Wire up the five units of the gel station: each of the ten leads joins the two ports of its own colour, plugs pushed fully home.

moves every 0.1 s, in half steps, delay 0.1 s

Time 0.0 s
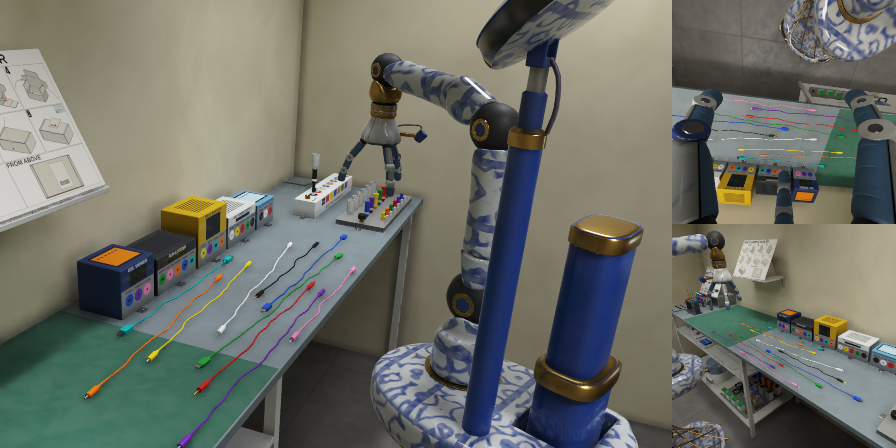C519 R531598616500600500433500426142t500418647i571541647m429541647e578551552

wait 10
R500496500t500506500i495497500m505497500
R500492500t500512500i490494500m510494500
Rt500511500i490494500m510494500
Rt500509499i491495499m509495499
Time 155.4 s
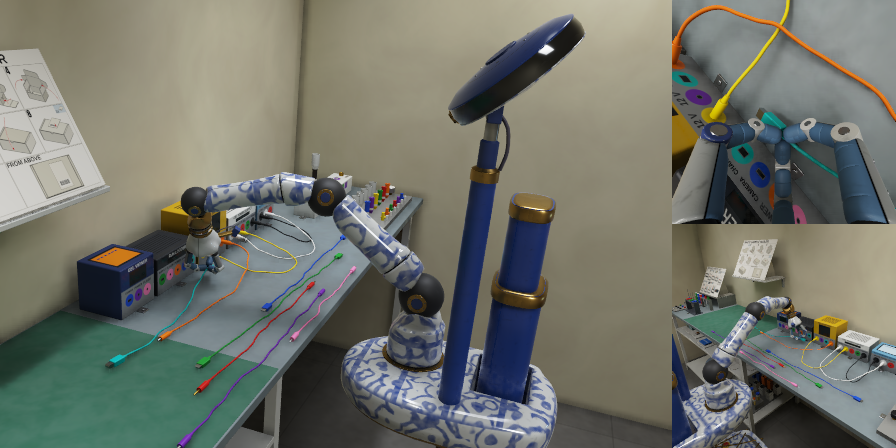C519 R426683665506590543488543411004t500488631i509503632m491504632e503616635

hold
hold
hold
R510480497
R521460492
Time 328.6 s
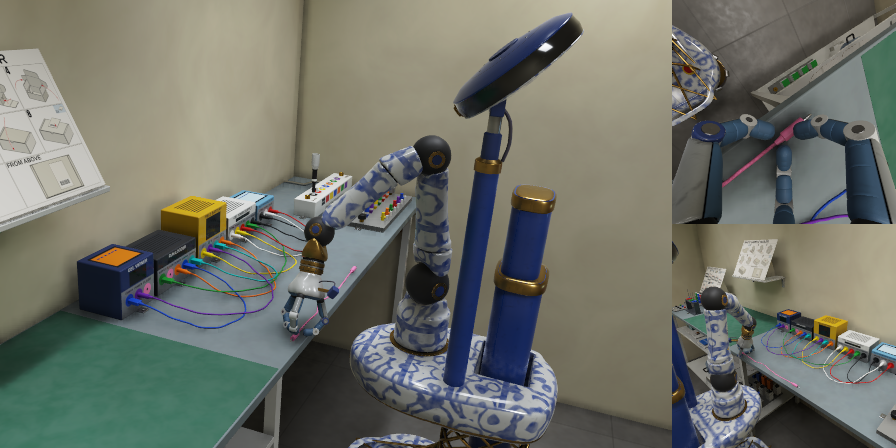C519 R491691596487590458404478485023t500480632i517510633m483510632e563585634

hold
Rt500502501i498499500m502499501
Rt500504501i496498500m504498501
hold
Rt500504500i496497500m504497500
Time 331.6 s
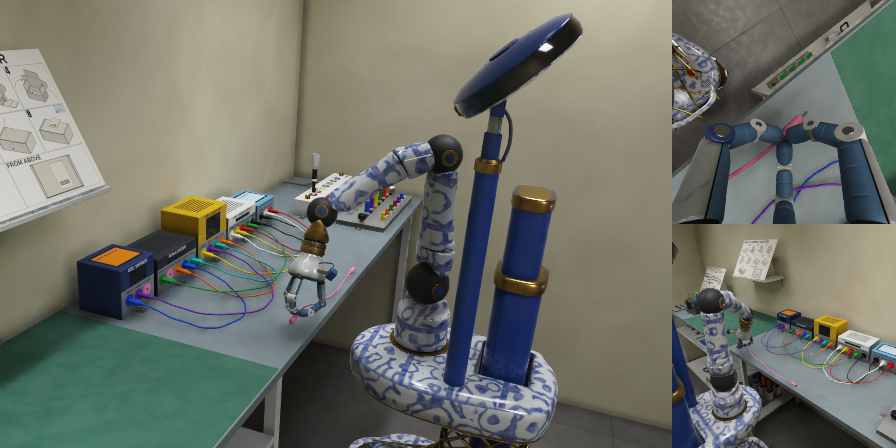C519 R489677597482591463402479496006t500490632i510505631m491506633e571584637

R421478519508548497500
R417488520506548499500
R415494522506548501500i499500500
R413498524506550503500m502497498
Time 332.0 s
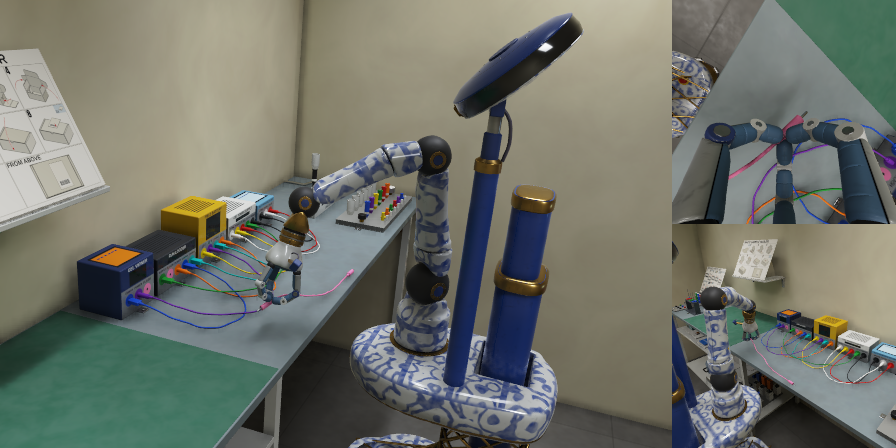C519 R471673602474594476406481530006t500490632i510505631m491506633e563585633

R413500522503550506500i499499499
R413502522503548508500e450514466
R413502522501548510500e450518460
R413502522501548510500
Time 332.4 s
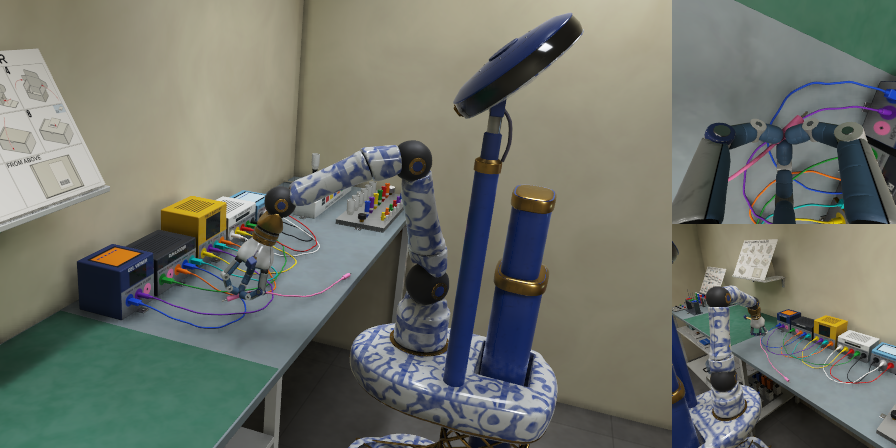C519 R454673607465593489422478558005t500490632i510505630m491506633e551587627

R413500524501548512500
R413502522498548514500
R415502522496548518500
R413504524496546520500
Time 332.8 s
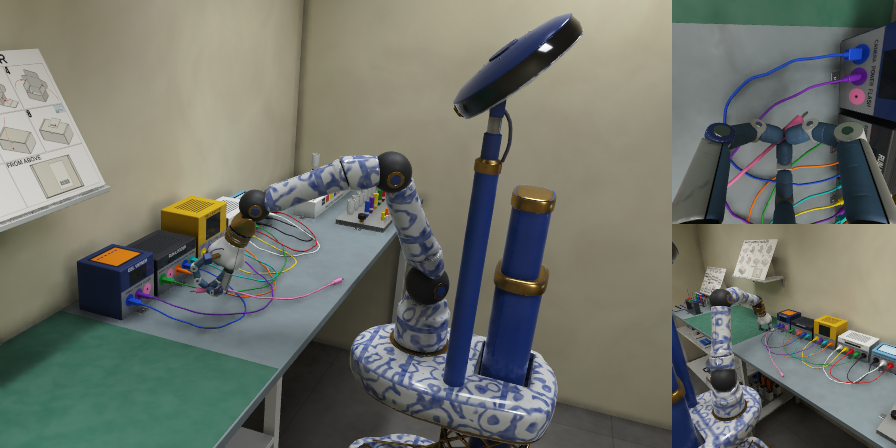C519 R432673613456590505454473584005t500490632i510505630m491506633e539593618

R413510524496544520500
R417520522496542520500
R431526520496530514500
R450530516499514510500t500503498i500500501
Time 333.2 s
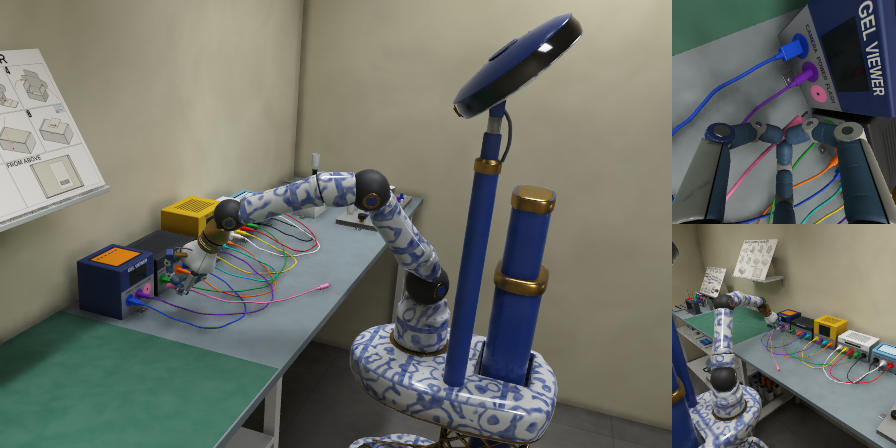C519 R413676618448584518487472595005t500490632i510505630m491506633e526602609

R468526512499506506500
R483518506
R492510503i500501500m501497498
R496504502t500502498m501497499
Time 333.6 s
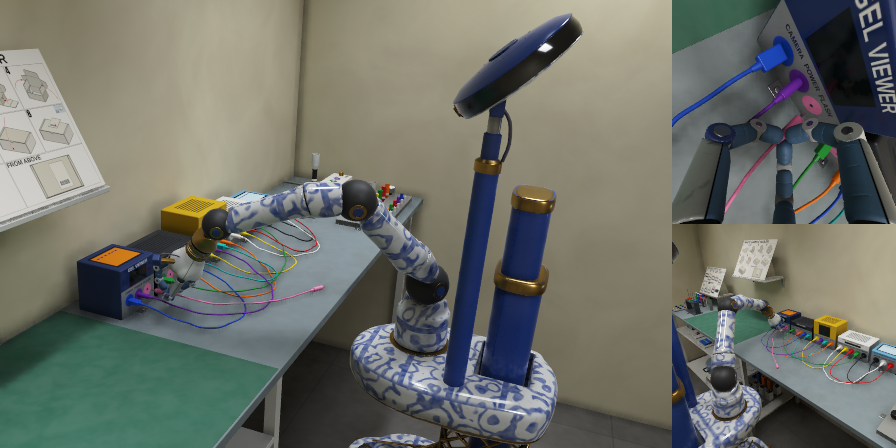C519 R407681620447582520492472596005t500490632i510505631m491506633e520608608

Rt500502499m503498498
hold
hold
hold
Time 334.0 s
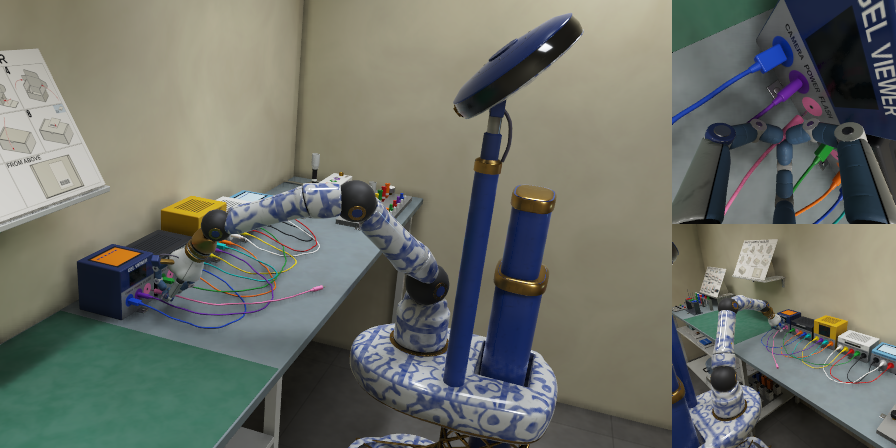C519 R407681620446582520492472596005t500490632i510506631m491506633e519609608

hold
R498500502
R496500502502500502500
R496500502
R496500502
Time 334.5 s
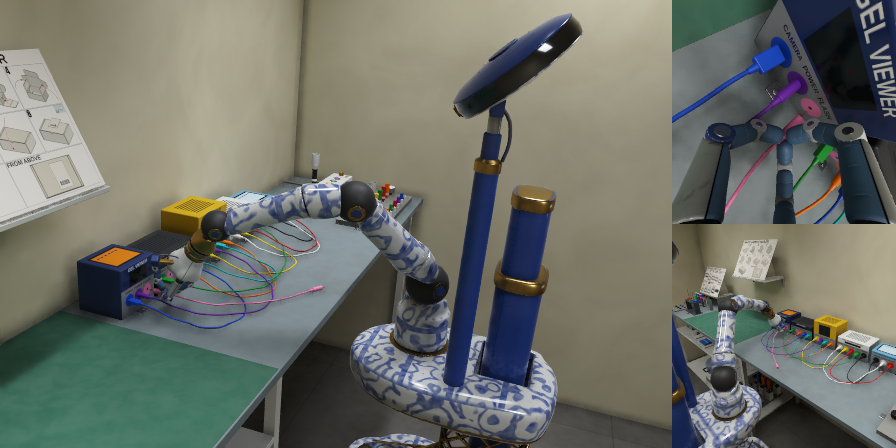C519 R406681620446581520492471595005t500490632i510506631m491506633e519609607

R494500503500502502500
R492500503
R492498503
R492500503
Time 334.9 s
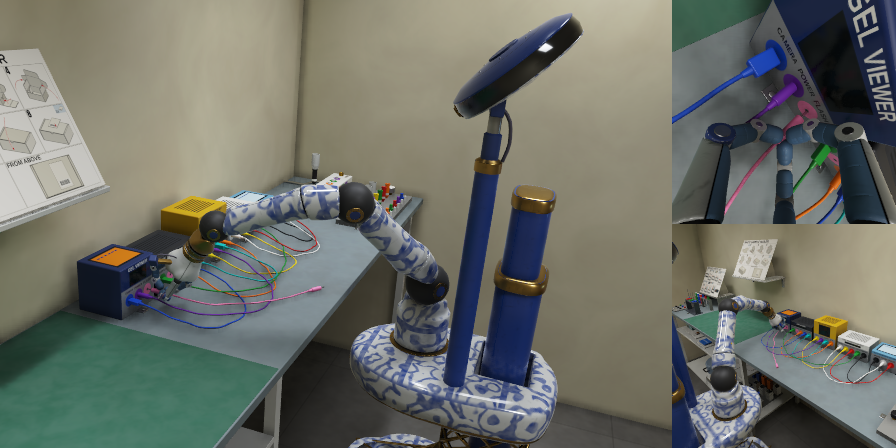C519 R404681621445581521493471595005t500490632i510506631m491506633e518610607

R496500502
hold
hold
R498500502
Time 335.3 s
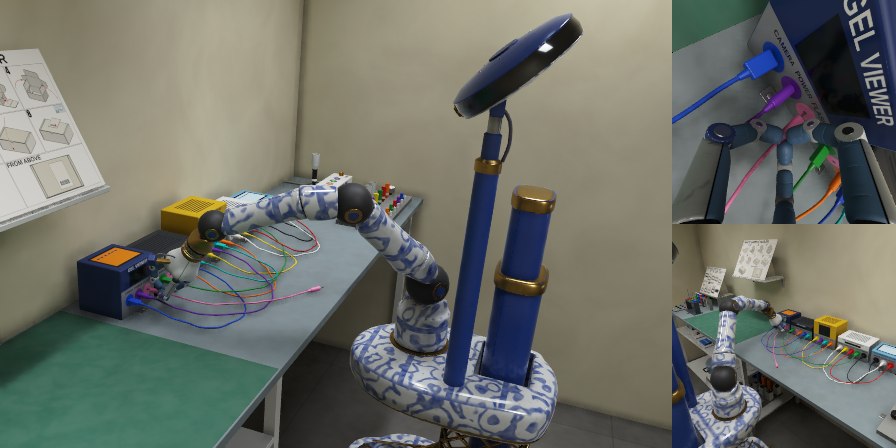C519 R404681621445581520493471595005t500490632i510506631m491506633e517610607

hold
Ri499499500m504497498
hold
Rt500503498m504497497
hold
R496500502
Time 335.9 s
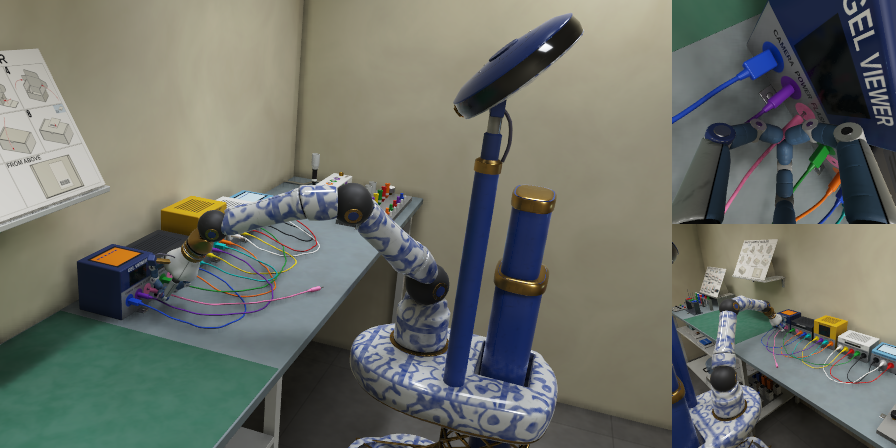C519 R404681621445581520493471595005t500490633i509505631m491506633e517610608

R492500503502500502500
R489500505
R489498505
R494500503500500502500
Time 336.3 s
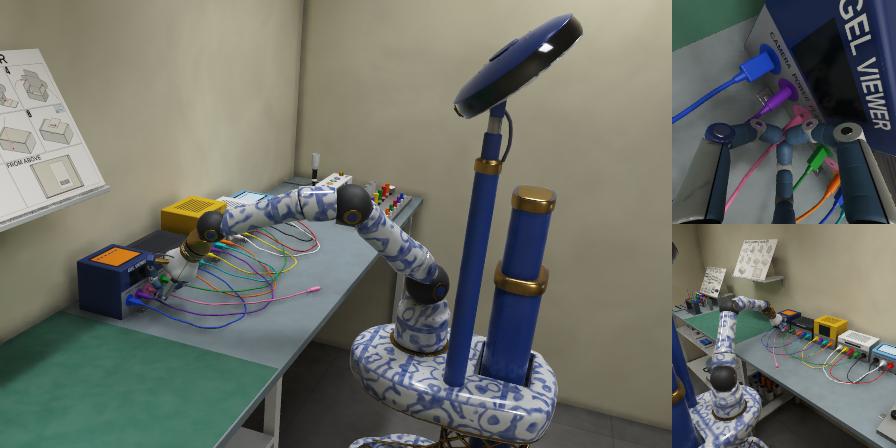C519 R402681621444580521493470595005t500490632i509505631m490506633e517611607

hold
hold
hold
R489498505t500508495i493496495m511493492
R483498508t500516489i484491486m520488482
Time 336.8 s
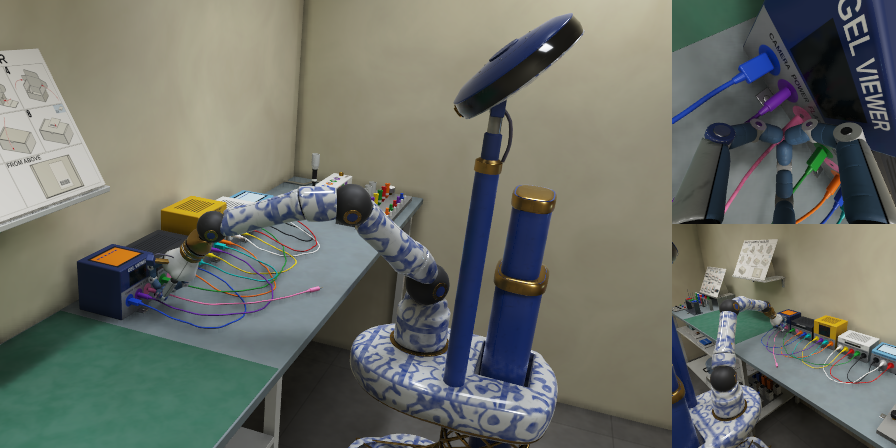C519 R402681621444580521493470595005t500490632i509505631m490506633e517611607

R481500510t500522481i478487476m528484469
R476502511i481489480
Rt500522481
Ri484490482
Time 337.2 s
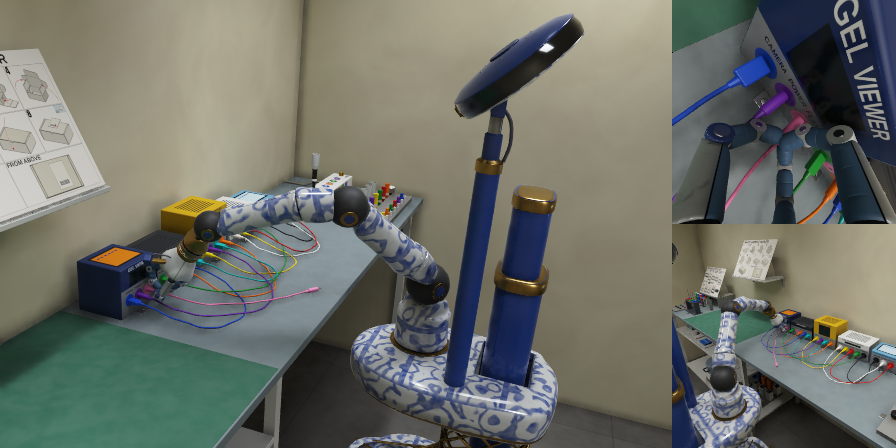C519 R401681622444580521493471595000t500490632i501502626m490507632e515613608

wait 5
R493496505t500520484i487492486m526484474
R502498502t500519486i489492488m524485477
R502498502t500514490i493495493m519488484
R500498502t500504497i503500501m507494494
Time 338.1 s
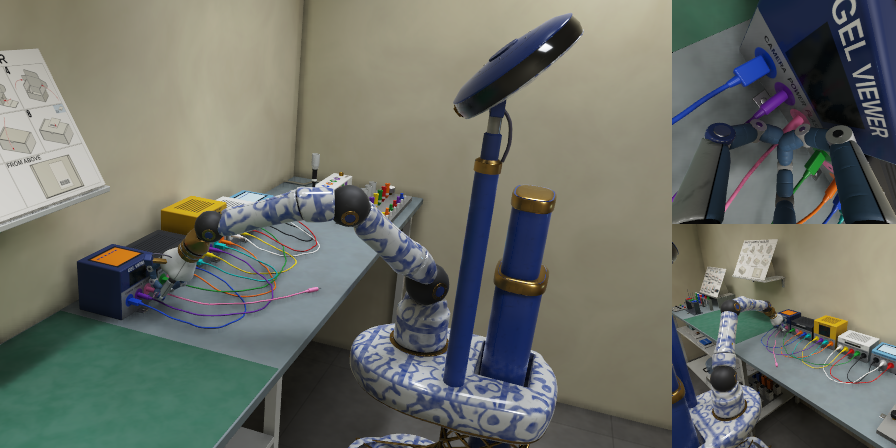C519 R401681622444580521493471595000t500490632i501502627m491507632e516612608

Rt500496500i510504505m498499499
R500498502t500495501i509505505m496500500
Ri507504504
hold
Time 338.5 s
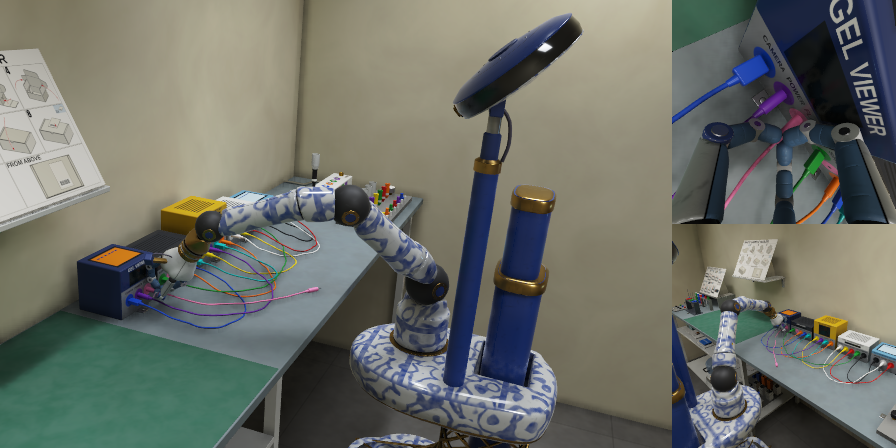C519 R401681622444580521494470595004t500489632i507504629m490506632e516612608

Rt500498500
Rt500497500i502501500m499501500
R504500498i503501500
R506500497t500495501i504502501m498501500
R508500497i502502500
